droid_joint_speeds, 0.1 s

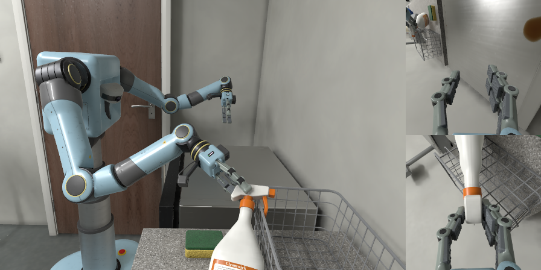R joints 20 28 106 -21 -74 -13, 582 -529 1036, 65 -67 -35, 16 57 -81, 25. L joints 57 11 60 62 -110 17, 622 163 1052, 0 -77 -64, 0 64 -77, 47. Torso joints 451. Camera 450 -1064 1340, 4 95 -30, 100 -3 4

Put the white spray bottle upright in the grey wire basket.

[0.08, 0.34, 0.03, 0.48, -0.17, 0.27, 1.00, 0.01, 0.00, -0.02, -0.01, 0.00, -0.01, 0.55, 0.000]
